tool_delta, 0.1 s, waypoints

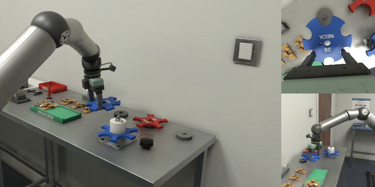R -174 389 1126, 8 99 7, 50 2 -87, 86. Base. Camera 465, 1 29 96, 100 -4 0

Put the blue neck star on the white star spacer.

R505513467499498546490 B500501500
